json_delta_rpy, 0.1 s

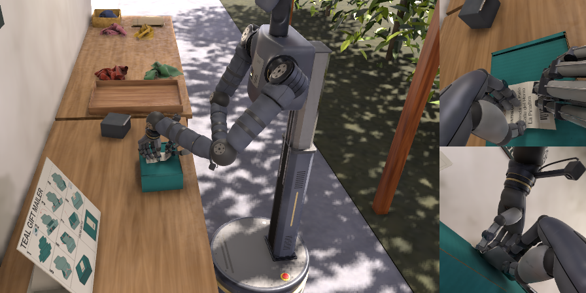R 464 2 109, 85 -24 -46, 48 1 88, 1, tips 15 35 125, 21 49 125, 4 53 126, -13 47 121, -27 49 109. L 517 16 94, -15 13 -98, -43 88 19, 23, tips 15 -25 125, 21 -62 125, 4 -65 124, -12 -67 122, -27 -69 109. Base. Camera 563 1479 1062, -18 -83 -53, -98 18 5

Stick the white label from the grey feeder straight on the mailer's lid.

{"right": {"grip": 0.08, "thumb": {"thumb_x": 0.0, "thumb_y": -1.6, "thumb_z": 0.3}, "index": {"index_x": -0.3, "index_y": 2.5, "index_z": -0.1}, "middle": {"middle_x": 0.1, "middle_y": 2.2, "middle_z": -0.2}, "ring": {"ring_x": 0.0, "ring_y": 1.4, "ring_z": -0.1}, "little": {"little_x": 0.1, "little_y": 1.4, "little_z": 0.0}}, "left": {"grip": 0.28, "index": {"index_x": 0.1, "index_y": -1.2, "index_z": 0.1}}}
